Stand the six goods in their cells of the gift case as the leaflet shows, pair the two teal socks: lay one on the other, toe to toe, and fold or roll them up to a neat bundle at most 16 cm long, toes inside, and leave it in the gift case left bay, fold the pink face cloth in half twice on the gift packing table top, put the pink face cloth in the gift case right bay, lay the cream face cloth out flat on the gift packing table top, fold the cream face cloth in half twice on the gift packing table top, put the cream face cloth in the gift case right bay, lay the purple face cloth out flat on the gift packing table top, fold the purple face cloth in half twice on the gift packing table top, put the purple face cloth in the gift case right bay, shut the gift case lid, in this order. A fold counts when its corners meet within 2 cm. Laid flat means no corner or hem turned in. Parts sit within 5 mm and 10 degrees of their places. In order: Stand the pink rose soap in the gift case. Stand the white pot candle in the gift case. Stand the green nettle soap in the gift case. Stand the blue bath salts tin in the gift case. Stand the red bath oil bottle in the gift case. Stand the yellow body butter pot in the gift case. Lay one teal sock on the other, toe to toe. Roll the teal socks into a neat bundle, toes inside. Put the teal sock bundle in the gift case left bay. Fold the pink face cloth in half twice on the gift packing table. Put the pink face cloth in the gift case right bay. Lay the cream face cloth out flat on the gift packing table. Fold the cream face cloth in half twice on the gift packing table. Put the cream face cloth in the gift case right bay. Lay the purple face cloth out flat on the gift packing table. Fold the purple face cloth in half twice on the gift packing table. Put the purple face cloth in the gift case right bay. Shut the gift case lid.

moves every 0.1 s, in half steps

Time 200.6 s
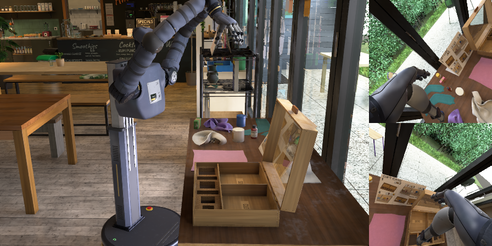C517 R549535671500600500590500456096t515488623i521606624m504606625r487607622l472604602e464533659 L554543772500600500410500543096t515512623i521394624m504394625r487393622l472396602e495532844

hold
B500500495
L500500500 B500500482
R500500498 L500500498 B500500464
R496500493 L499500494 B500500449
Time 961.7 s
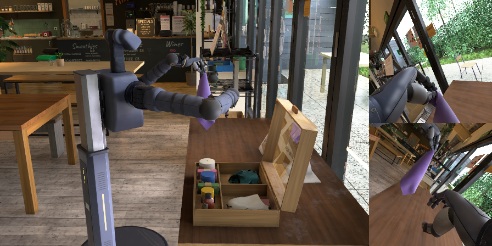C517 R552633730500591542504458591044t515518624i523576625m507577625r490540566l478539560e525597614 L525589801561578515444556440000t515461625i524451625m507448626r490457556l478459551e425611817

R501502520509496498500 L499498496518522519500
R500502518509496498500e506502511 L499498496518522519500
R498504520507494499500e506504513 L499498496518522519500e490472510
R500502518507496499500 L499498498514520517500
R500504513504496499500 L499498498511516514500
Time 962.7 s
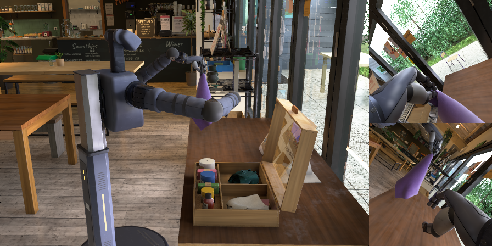C517 R552633737499587550499450587044t515518624i523576625m507577625r490540566l478539560e527600618 L524589800547587518419550468000t515461625i524451625m507448626r490457556l478459551e423602820

hold
hold
hold
hold
hold
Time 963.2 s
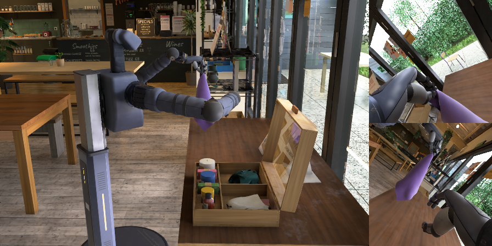C517 R552633737499587550499450587044t515518624i523576625m507577625r490540566l478539560e527600618 L524589800547587518419550468000t515461625i524451625m507448626r490457556l478459551e423602820

hold
hold
hold
hold
hold
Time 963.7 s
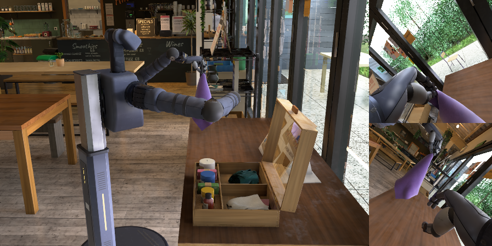C517 R552633737499587550499450587044t515518624i523576625m507577625r490540566l478539560e527600618 L524589800547587518419550468000t515461625i524451625m507448626r490457556l478459551e423602820

hold
R500500500500498500500
hold
hold
hold
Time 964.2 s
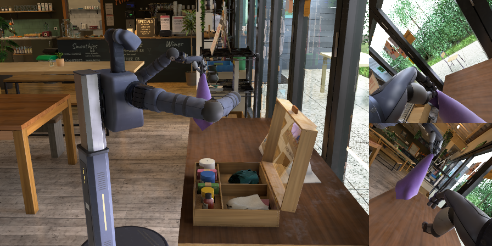C517 R552633737499587550498450587044t515518624i523576625m507577625r490540566l478539560e527600618 L524589800547587518419550468000t515461625i524451625m507448626r490457556l478459551e423602820

hold
hold
hold
hold
hold
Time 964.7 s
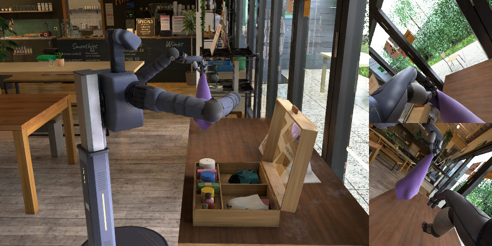C517 R552633737499587550498450587044t515518624i523576625m507577625r490540566l478539560e527600618 L524589800547587518419550468000t515461625i524451625m507448626r490457556l478459551e423602820

hold
hold
hold
hold
hold
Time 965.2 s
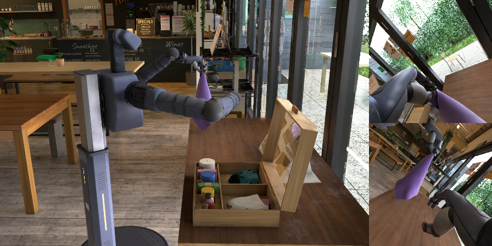C517 R552633737499587550498450587044t515518624i523576625m507577625r490540566l478539560e527600618 L524589800547587518419550468000t515461625i524451625m507448626r490457556l478459551e423602820

hold
hold
hold
hold
hold
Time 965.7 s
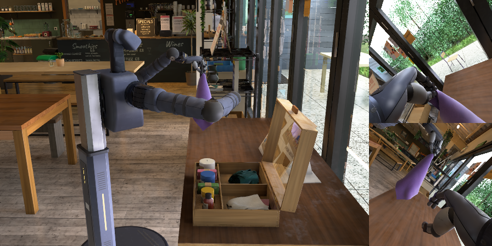C517 R552633737499587550498450587044t515518624i523576625m507577625r490540566l478539560e527600618 L524589800547587518419550468000t515461625i524451625m507448626r490457556l478459551e423602820

hold
hold
hold
hold
hold
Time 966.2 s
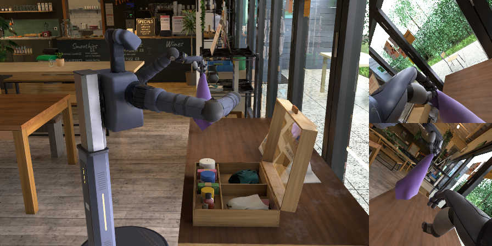C517 R552633737499587550498450587044t515518624i523576625m507577625r490540566l478539560e527600618 L524589800547587518419550468000t515461625i524451625m507448626r490457556l478459551e423602820

hold
hold
hold
hold
hold
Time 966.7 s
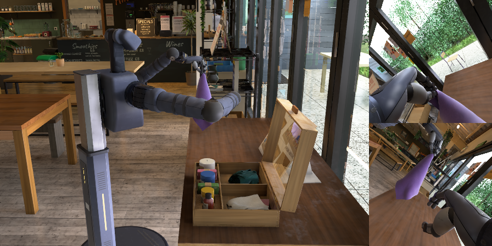C517 R552633737499587550498450587044t515518624i523576625m507577625r490540566l478539560e527600618 L524589800547587518419550468000t515461625i524451625m507448626r490457556l478459551e423602820

hold
hold
hold
hold
hold
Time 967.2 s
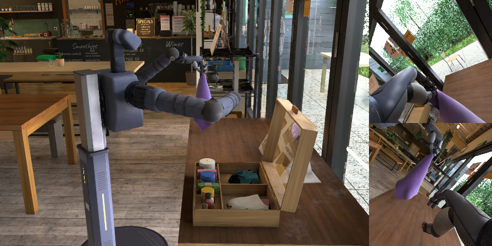C517 R552633737499587550498450587044t515518624i523576625m507577625r490540566l478539560e527600618 L524589800547587518419550468000t515461625i524451625m507448626r490457556l478459551e423602820

hold
hold
hold
hold
hold
B500500494
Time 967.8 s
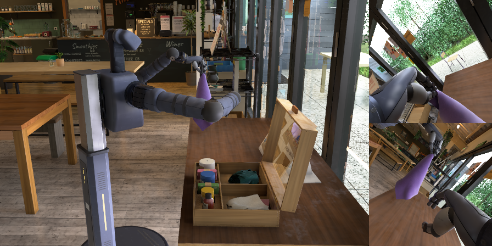C517 R552633737499587550498450587044t515518624i523576625m507577625r490540566l478539560e527600618 L524589800547587518419550468000t515461625i524451625m507448626r490457556l478459551e423602820

B500500482
B500500468
R502500496 L503500495 B500500457
L503500494503502500500 B500500447
R501498496500502500500 L501498496 B500500438
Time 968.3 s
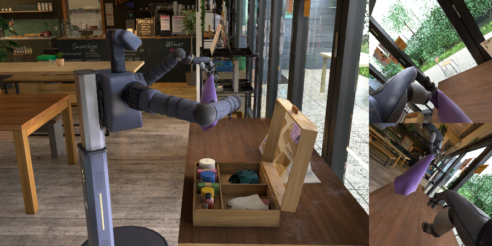C517 R557633718505587550509450586044t515518624i523576625m507577625r490540566l478539560e517600604 L538589784549587512416550479000t515461625i524451625m507448626r490457556l478459551e439602816

L500498497500500500500 B500500431
B500500426
R497500498 B500500424
B500500424
B500500426
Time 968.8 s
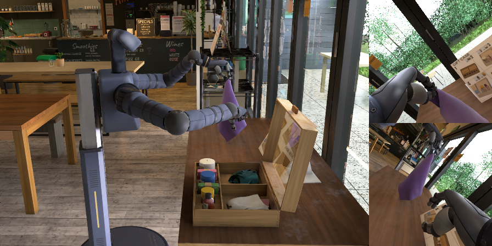C517 R559633675519587546533450580044t515518624i523576625m507577625r490540566l478539560e489600576 L558589744550587498413550503000t515461625i524451625m507448626r490457556l478459551e473602802

B500500431
B500500438
R501500503 B500500446
L499500504 B500500456
B500500467
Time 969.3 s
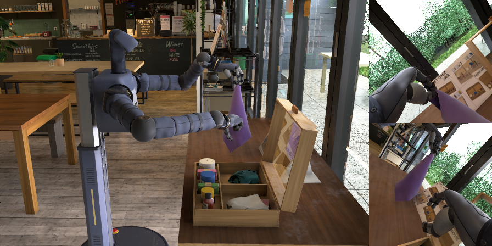C517 R552633641529587541550450571044t515518624i523576625m507577625r490540566l478539560e462600561 L567589709548587487416550522000t515461625i524452625m507449626r490457556l478459551e496602785

R499498504 B500500480
L499500504
R501500504 L501500506
hold
hold
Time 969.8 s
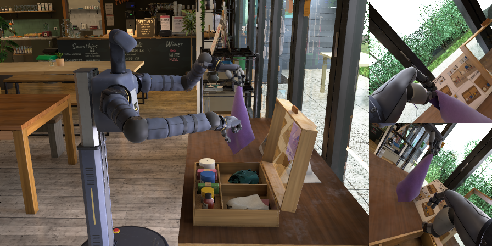C517 R550633637530587540552450569044t515518624i523576625m507577625r490540566l478539560e457600559 L567589704548587485417550525000t515461625i524452625m507449626r490457556l478459551e499602782

hold
hold
hold
hold
hold
